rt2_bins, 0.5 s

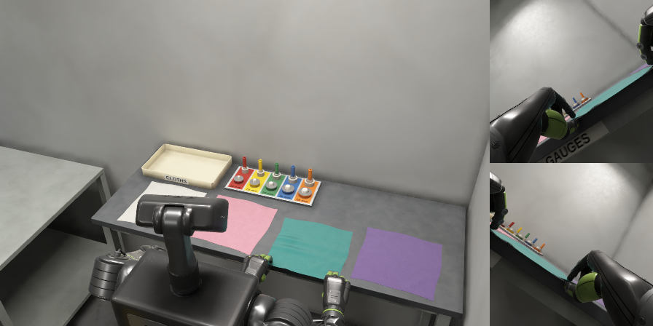R 455 -242 7, 84 12 -54, 53 8 84, 0, tips 16 40 123, 16 57 123, 6 44 68, -10 41 61, -21 40 55. L 457 -36 6, 84 -10 -54, -54 6 -84, 0, tips 15 -39 124, 16 -58 124, 6 -44 68, -10 -41 60, -21 -40 55. Base. Camera -571 -404 1172, 76 32 -57, 36 -93 -5

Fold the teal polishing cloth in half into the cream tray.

0 128 128 130 128 128 128 255 128 128 128 128 129 129 128 128 126 127 129 127 128 129 126 128 129 131 128 128 128 255 128 128 128 128 129 128 128 128 128 128 128 128 128 128 128 128 128 128
